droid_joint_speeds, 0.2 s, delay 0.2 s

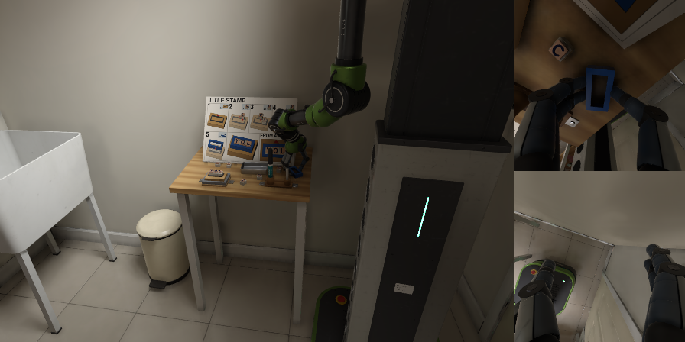R joints 8 7 86 33 -99 49, 547 -222 164, 34 0 -94, 47 -87 17, 126, tips 0 -75 146, 12 74 147, -12 74 147. L joints 49 -10 79 40 -81 68, 308 376 20, 0 0 -100, 62 -79 0, 31, tips 0 23 145, 12 -25 146, -12 -25 146. Torso joints 816. Base. Camera -856 204 652, 84 25 -48, 26 -96 -3

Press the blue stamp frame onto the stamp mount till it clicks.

[0.00, 0.00, 0.00, 0.00, 0.00, 0.00, 0.00, 0.000, 0.000, 0.000, 0.000, 0.000, 0.000, 0.000, 0.000, 0.000, 0.12, -0.13, 0.41, -0.01, -0.14, 0.07, 0.88, 0.000, 0.000, 0.000, 0.000, 0.000, 0.000, 0.000, 0.000, 0.000, 0.000, 0.000, 0.000, 0.00]
